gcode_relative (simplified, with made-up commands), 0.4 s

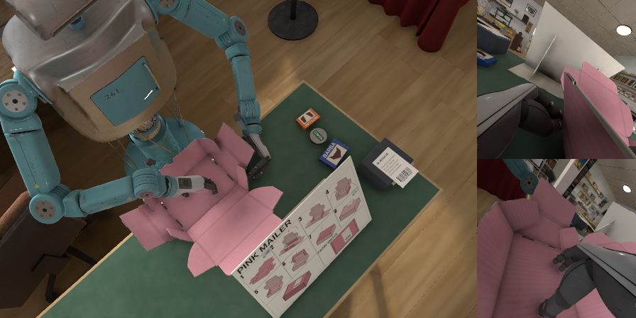R 467 -36 822, 4 7 -100, 57 82 8, 76, tips 10 2 124, 26 94 127, 2 92 129. L 546 111 838, 27 -93 -26, -96 -29 2, 0, tips 12 -43 123, 22 -49 125, 3 -51 125. Base. Camera 876 -111 1949, -33 20 -92, 68 73 -9

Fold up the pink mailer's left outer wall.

T1 G91 G1 X0.7 Y-10.8 Z0.1 A-1.7 B1.3 C-12.6 S96.0
T1 M100 (thumb) 1.6 0.3 1.0
T1 M100 (index) -2.8 2.3 -1.0
T1 M100 (middle) 0.4 4.6 -1.4
T2 M100 (index) -0.5 1.3 -0.5
